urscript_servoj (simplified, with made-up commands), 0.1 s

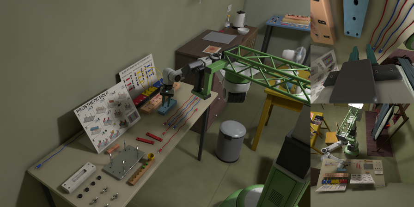R joints 41 95 -96 124 99 -71 130, 754 138 100, -10 21 -97, -77 -64 -6, 26. Torso joints 361. Base. Camera -275 1103 1086, 63 -53 -57, -65 -76 -1
servoj([0.7241, 1.6575, -1.6744, 2.1629, 1.7250, -1.2417, 2.2741])
rq_move(183)
set_torso([0.361])
set_base([0.000, 0.000, 0.0000])

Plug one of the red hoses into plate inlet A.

servoj([0.8285, 1.5175, -1.6590, 2.1689, 1.7942, -1.1469, 2.2801])
set_base([0.000, 0.000, -0.0002])
